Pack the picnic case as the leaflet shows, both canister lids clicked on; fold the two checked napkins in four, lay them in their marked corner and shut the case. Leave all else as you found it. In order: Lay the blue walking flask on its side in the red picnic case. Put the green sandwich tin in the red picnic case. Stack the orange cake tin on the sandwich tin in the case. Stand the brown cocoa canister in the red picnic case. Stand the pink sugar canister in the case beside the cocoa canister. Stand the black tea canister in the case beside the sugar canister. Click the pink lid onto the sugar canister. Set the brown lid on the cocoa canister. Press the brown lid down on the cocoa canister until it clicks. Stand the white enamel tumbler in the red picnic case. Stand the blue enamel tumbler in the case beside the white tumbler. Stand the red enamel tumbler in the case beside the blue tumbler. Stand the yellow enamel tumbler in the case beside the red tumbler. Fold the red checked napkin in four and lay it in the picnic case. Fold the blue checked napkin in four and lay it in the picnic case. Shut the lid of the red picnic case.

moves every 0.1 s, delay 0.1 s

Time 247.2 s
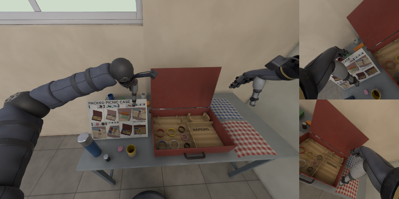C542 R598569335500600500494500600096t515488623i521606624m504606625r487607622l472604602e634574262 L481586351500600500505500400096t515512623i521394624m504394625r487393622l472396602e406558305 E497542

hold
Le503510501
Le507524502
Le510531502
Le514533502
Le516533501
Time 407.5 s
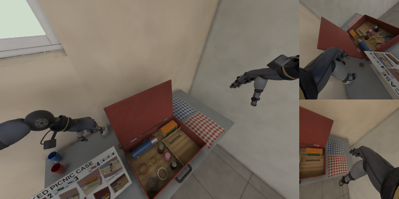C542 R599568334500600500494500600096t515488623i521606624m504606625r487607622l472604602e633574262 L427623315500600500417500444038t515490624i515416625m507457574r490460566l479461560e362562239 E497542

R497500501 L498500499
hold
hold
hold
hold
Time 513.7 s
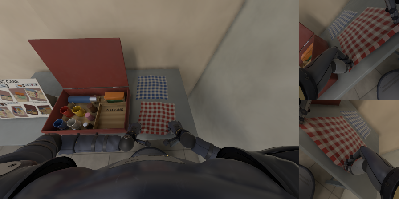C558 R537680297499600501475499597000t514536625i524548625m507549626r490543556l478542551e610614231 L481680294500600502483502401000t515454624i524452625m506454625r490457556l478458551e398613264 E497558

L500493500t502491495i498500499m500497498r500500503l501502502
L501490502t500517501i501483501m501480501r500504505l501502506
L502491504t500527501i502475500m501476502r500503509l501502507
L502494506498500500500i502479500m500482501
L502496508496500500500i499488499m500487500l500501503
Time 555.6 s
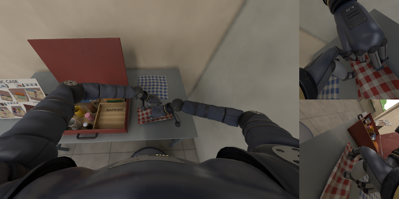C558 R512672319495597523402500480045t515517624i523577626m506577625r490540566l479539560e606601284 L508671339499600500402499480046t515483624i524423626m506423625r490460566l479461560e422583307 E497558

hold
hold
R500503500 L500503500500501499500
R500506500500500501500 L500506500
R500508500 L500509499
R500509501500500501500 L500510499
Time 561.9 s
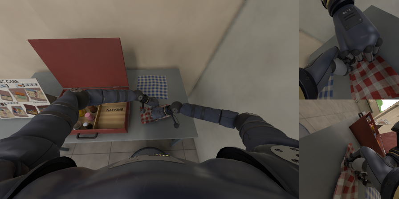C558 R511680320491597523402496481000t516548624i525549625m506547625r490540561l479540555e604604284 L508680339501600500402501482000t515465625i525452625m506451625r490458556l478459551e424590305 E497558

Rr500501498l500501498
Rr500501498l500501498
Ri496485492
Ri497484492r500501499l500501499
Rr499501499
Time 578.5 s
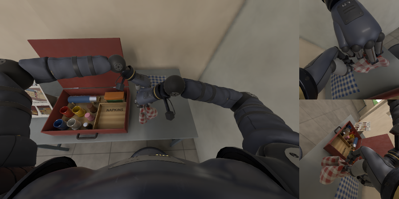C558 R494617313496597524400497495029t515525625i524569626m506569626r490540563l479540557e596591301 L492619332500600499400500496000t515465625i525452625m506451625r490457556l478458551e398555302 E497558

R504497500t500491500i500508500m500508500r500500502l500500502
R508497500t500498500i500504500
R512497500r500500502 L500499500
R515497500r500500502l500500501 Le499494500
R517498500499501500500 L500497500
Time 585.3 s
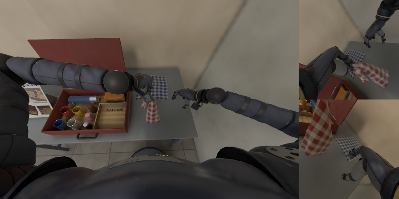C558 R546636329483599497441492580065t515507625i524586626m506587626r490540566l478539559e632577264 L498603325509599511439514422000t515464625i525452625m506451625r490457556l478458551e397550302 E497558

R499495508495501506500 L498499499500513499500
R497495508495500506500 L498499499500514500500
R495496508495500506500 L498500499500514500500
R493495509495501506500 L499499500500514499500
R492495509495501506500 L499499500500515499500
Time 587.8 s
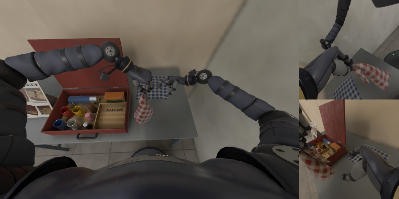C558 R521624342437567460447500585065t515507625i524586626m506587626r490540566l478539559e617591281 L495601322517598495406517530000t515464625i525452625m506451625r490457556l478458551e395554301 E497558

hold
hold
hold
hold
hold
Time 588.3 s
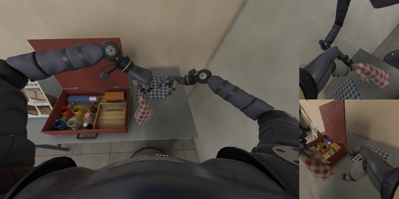C558 R521624342437567460447500584065t515507625i524586626m506587626r490540566l478539559e617591281 L495601322516598495406517530000t515464625i525452625m506451625r490457556l478458551e395554301 E497558

hold
hold
hold
hold
R497500501500498500500m500499500
R494500502499495501500t501509500i499496500m500495500r500500499
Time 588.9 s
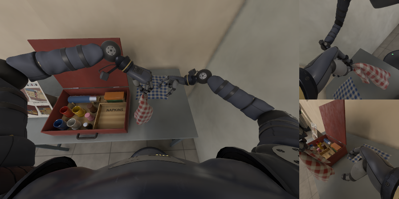C558 R521624342438567459446500584065t515507625i524586626m506586626r490540566l478539559e616592281 L495601322516599495406517530000t515464625i525452625m506451625r490457556l478458551e395554301 E497558

R491500504499492501500t500502500i500498500m500498500r500500499
R490500505499491501500t500509499i500496499m500495499l501500500
R489500505499490501500t500498500i500500499m500501500r500500501
R488500505499489501500t500497500i500501500
R487500505499488501500
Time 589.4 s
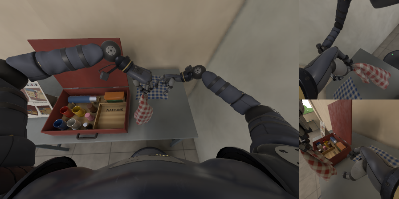C558 R516624344444565449433501575055t515513625i524583625m506583625r490540566l479539559e610594287 L495601322516599495406517530000t515464625i525452625m506451625r490457556l478458551e395554301 E497558

R487500505499488501500
R487500505499489501500
R487500505499489501500
R487500504499488501500e476497520
R487500503498488501500e476496519
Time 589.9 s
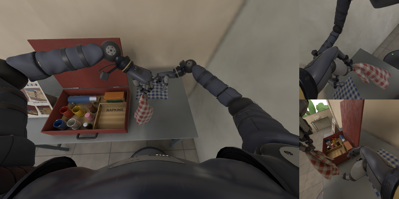C558 R509623346456562435417500556060t515509625i524584625m506584626r490540566l479539559e595595299 L495601322516599495406517530000t515464625i525452625m506451625r490457556l478458551e395554301 E497558

R487501502498489501500e476496517
R486501501498489501500
R486501499499489501500
R486501497498489501500
R486501495498488501500
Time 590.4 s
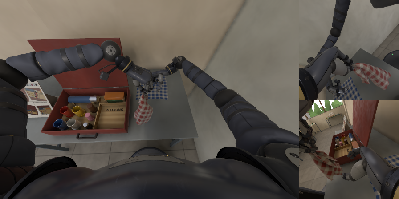C558 R502624346470559425407500538060t515509625i524584625m506584626r490540566l479539559e581594308 L495601322516599495406517530000t515464625i525452625m506451625r490457556l478458551e395554301 E497558

R486501495498488501500
R485502494498489501500
R486502491498489500500
R488504483498491500500
R490506477499494500500
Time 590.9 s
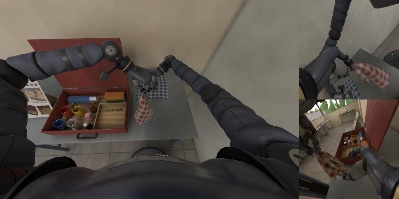C558 R496625341485555418402500518060t515509625i524584625m506584626r490540566l479539559e568593311 L496601322516598495406517530000t515464625i525452625m506451625r490457556l478458551e395554301 E497558

R492507474499496500500
R495506476
R497506480499499500500
R498505485
R498503491
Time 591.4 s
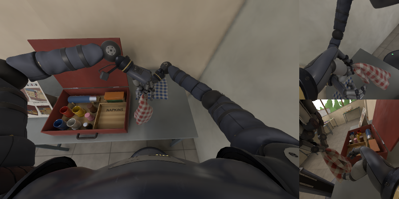C558 R493628329489554417401500514060t515509625i524584625m506584626r490540566l479539559e572598307 L495601322516598495406517530000t515464625i525452625m506451625r490457556l478458551e395554301 E497558

hold
hold
hold
hold
hold
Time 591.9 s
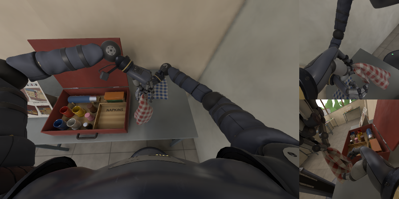C558 R493629328489554417401500514060t515509625i524584625m506584626r490540566l479539559e572599307 L495601322516598495406517530000t515464625i525452625m506451625r490457556l478458551e395554301 E497558

hold
R500499499t500504500i500495500m500495500
R499499499
R499499499t500504500i500495500m500495500
R499499499t500504500i500495500m500495500
R499499499t500504500i500495500m500495500
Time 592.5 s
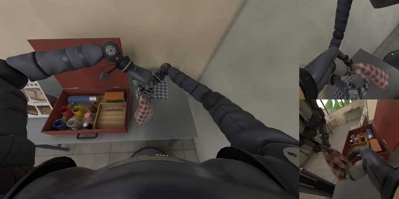C558 R492628328489554417401500514051t515513625i524579625m506579626r490540566l479539559e572599307 L495601322516598495406517530000t515464625i525452625m506451625r490457556l478458551e395554301 E497558

R499499499t500504500i500495500m500494500
R499499499t500504500i500495500m500494500
R499499499t500505500i500495500m500494500
Rt500505500i500495500m500494500
Rt500505500i500495500m500494500
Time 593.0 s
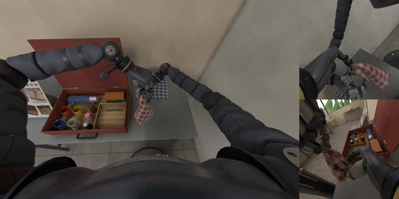C558 R492628328489554417401500514034t515520625i524570625m506569626r490540566l479539559e572599307 L495601322516598495406517530000t515464625i525452625m506451625r490457556l478458551e395554301 E497558

Rt500505500i500495500m500494500
Rt500505500i500495500m500494500
Rt500506500i500495500m500494500
Rt500506500i500494500m500494500
Rt499506500i500494500m500494500
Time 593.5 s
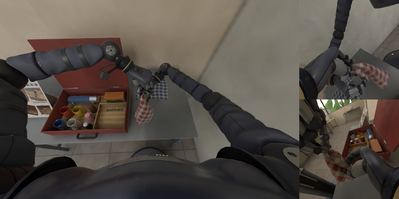C558 R492628328489554417401500514017t516529625i524562626m506559626r490540566l479539559e572599307 L495601322516598495406517530000t515464625i525452625m506451625r490457556l478458551e395554301 E497558

Rt499506500i500494500m500494500
Rt500506500i500494500m500494500
Rt500506500i500494500m500494500
Rt500506499i500494499m500494499
Rt500506499i500494499m500495499
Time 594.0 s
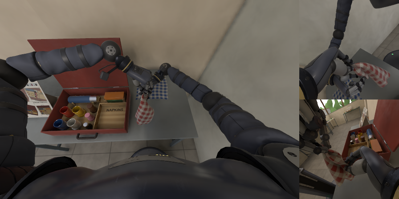C558 R492628328489554417401500514000t515537625i524553626m506550626r490540566l479539559e572599307 L495601322516598495406517530000t515464625i525452625m506451625r490457556l478458551e395554301 E497558

Rt500506499i500494499
Rt500505500
Rt501510497i498496498m499494497r500500499
Rt503525490i496490495m498487493r500500497l500500498
Rt505536482i494484493m497481489
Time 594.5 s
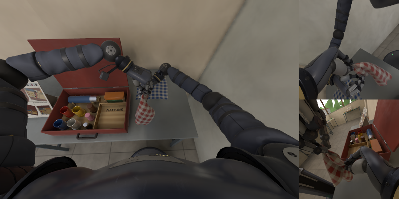C558 R492628328489554417401500514000t515538625i524550625m507550627r490540565l479539559e572599307 L495601322516598495406517530000t515464625i525452625m506451625r490457556l478458551e395554301 E497558

Rt505538480i494482492m497480488r500500497l500500497
Ri494483492r500500497
Rr500500497l501501498
Ri494484492r500500497l501501498
Rt505538481r500500497l500501498
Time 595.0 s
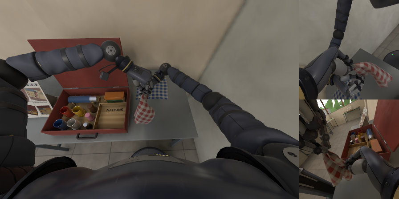C558 R492628328489554417401500514000t514539625i524548625m506549626r490540561l479540555e572599307 L495601322516598495406517530000t515464625i525452625m506451625r490457556l478458551e395554301 E497558

Rl500500498
Rr500501497l500500498
Rl500501498
hold
Rr499501499l500501499
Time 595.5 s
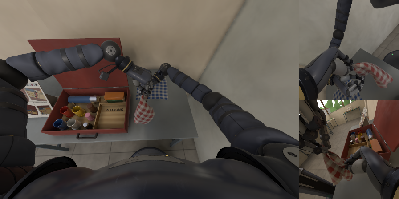C558 R492628328489554417401500514000t515539625i524549625m506549627r490541557l479541552e572599307 L495601322516598495406517530000t515464625i525452625m506451625r490457556l478458551e395554301 E497558

hold
Rr500501499
Rr500502499
hold
hold
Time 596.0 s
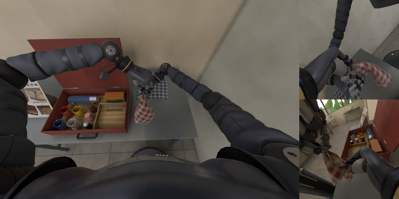C558 R492628328489554417401500514000t515539625i524549625m506549627r490543556l478542551e572599307 L495601322516598495406517530000t515464625i525452625m506451625r490457556l478458551e395554301 E497558

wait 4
R500497502502500501500e503496502 L499499499500500499500
R500494504503500501500 L499497498501499499500
R500492506504500501500 L499496498501498499500
R500491507506501501500 L499495498501497498500
R500490507507501502500 L499495498501497498500
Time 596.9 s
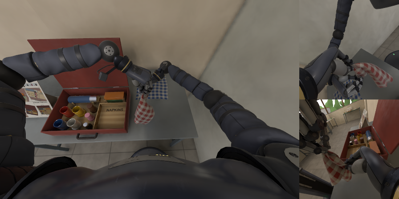C558 R492625330487559420401498514000t515539625i524549625m506549626r490543556l478542551e574596308 L495599322519598496406519527000t515464625i525452625m506451625r490457556l478458551e393554299 E497558

R500489507507501502500 L499495497501497498500
R501488507508500502500 L499495497502497498500
R501487508509501502500 L499494497502497498500
R500486508509501502500 L499494497501497498500
R501485507510501502500 L499494497501497498500
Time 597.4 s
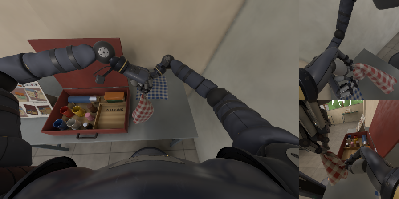C558 R492619335484570430401492515000t515539625i524549625m506549626r490543556l478542551e577593309 L495597321522597500405522523000t515464625i525452625m506451625r490457556l478458551e390553296 E497558

R501484507511501502500 L499494497502496498500
R501483507511501502500 L499493497502496498500
R500483506511501503500 L499493497502496498500e494494494
R500482505512501503500 L499493497501496498500e493494494
R501482505512501503500 L499494497501496497500e493495493
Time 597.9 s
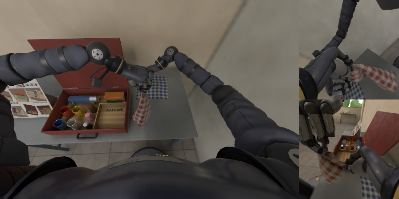C558 R492611339479582447402484514000t515539625i524549625m506549626r490543556l478542551e581590310 L494593319526597505404525516000t515464625i525452625m506451625r490457556l478458551e386551293 E497558

R501481504512501503500 L499494496502497497500
R501481503512501503500 L498494496502497498500
R501480504513501503500 L498493497502496498500
R501481502513501503500e511491500 L499494496501496498500
R501481501512501503500 L499493496501497498500
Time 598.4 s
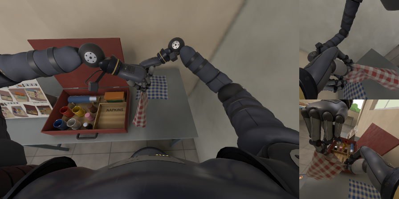C558 R492600341474591468404476511000t515540625i524549625m506549626r490543556l478542551e587586309 L494590318530595510405528511000t515464625i525452625m506451625r490457556l478458551e383548290 E497558

R501482501512501502500 L499494496501497498500
R501482501511501502500 L499494496501497498500
R501482500511501503500 L499495496501497498500
R501483500511501503500 L499495496501497498500
R501485500510501502500 L500496496501497499500
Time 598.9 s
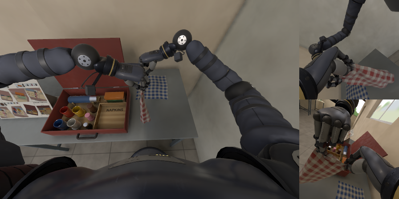C558 R492592342469594486405470507000t515540625i524550626m506548626r490543556l478542551e590584309 L493587317532594515405532506000t515464625i525452625m506451625r490457556l478458551e381547287 E497558

R501486499509501502500 L500496496501498499500
R501487499508501502500 L499497496500498499500
R501489500507501502500 L499497497500498499500
R501493500 L500499497
R501497501502500501500
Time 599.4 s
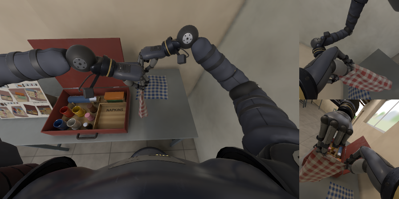C558 R492585341466594501406466504000t515540625i524550626m506548626r490543556l478542551e594582308 L493584316534592518406534503000t515464625i525452625m506451625r490457556l478458551e379545285 E497558

L500501498499500500500
hold
hold
hold
hold
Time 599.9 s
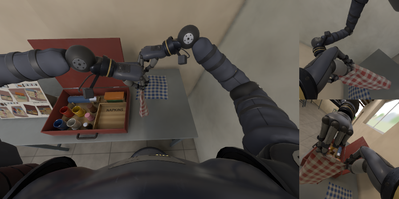C558 R492585341465594502406465503000t515540625i524550626m506548626r490543556l478542551e594582308 L493584316534592518406534503000t515464625i525452625m506451625r490457556l478458551e379545285 E497558

hold
hold
hold
hold
hold
hold
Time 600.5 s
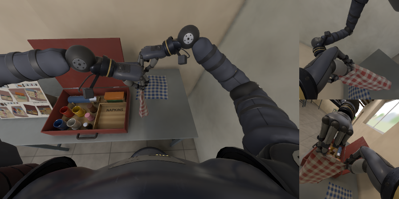C558 R492585341465594502406465503000t515540625i524550626m506548626r490543556l478542551e594582308 L493584316534592518406534503000t515464625i525452625m506451625r490457556l478458551e379546285 E497558

hold
B500500503
B500500513
B500500529
R498500501 B500500546
B500500558
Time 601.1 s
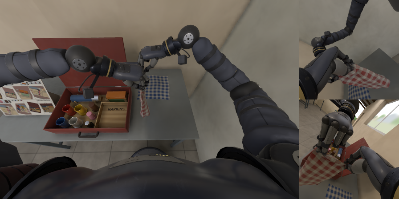C558 R492585341465594502406465503000t515540625i524550626m506548626r490543556l478542551e591582310 L493584316534592518406534503000t515464625i525452625m506451625r490457556l478458551e377545282 E497558

R497500501 L497501497 B500500566
B500500570
R500500501 B500500570
B500500566
B500500558
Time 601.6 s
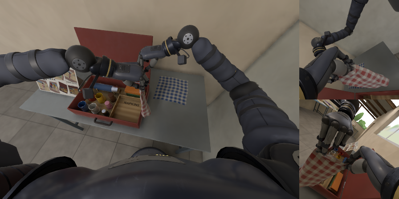C558 R492585341465594502406465503000t515540625i524549625m506549626r490543556l478542551e592582310 L493584316534592518406534503000t514464625i525452625m506451625r490457556l478458551e377546281 E497558

B500500547
B500500533
R502500502 L502501498 B500500517
R503500502
R504500502 L503501498
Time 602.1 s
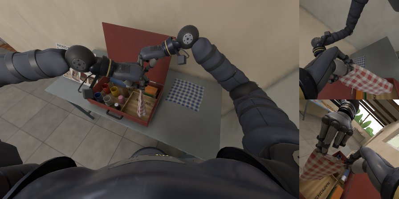C558 R492585341465594502406465503000t515540625i524549625m506549626r490543556l478542551e594582308 L493584316534592518406534503000t514464625i525452625m506451625r490457556l478458551e379546284 E497558

hold
hold
hold
R499500500 L499500500500500500500
hold
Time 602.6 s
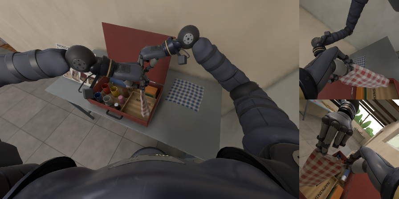C558 R492585341465594502406465503000t515540625i524549625m506549626r490543556l478542551e594582308 L493585316534592518406534503000t514464625i525452625m506451625r490457556l478458551e379546285 E497558

L501500499
hold
hold
hold
hold
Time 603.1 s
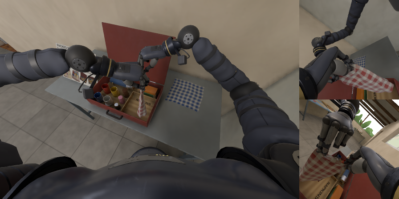C558 R492585341465594502406465503000t515540625i524549625m506549626r490543556l478542551e594582308 L493584317534592519406534503000t514464625i525452625m506451625r490457556l478458551e379545284 E497558

hold
hold
hold
hold
hold
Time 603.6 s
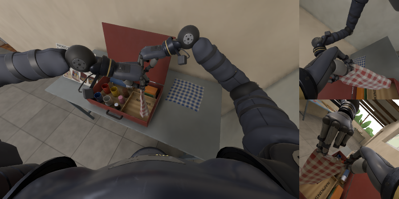C558 R492585341465594502406465503000t515540625i524549625m506549626r490543556l478542551e594582308 L493584317534592519406534503000t514464625i525452625m506451625r490457556l478458551e379545285 E497558

hold
hold
hold
hold
hold
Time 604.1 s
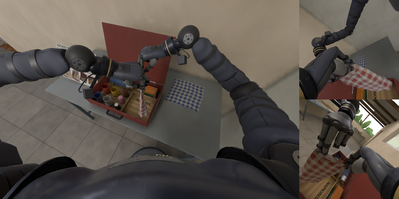C558 R492585341465594502406465503000t515540625i524549625m506549626r490543556l478542551e594582308 L493584317534592519406534503000t514464625i525452625m506451625r490457556l478458551e379545285 E497558

hold
hold
hold
hold
hold
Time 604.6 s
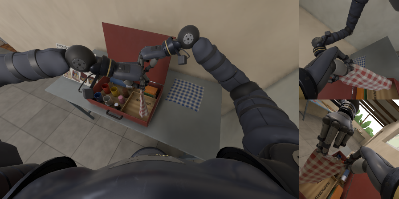C558 R492585341465594502406465503000t515540625i524549625m506549626r490543556l478542551e594582308 L493584317534592519406534503000t514464625i525452625m506451625r490457556l478458551e379545285 E497558

hold
hold
R498500502500501499500 L497501504499502501500
R496500505500503499500 L494501509499503501500
R494500506499503499500 L492501510500503501500
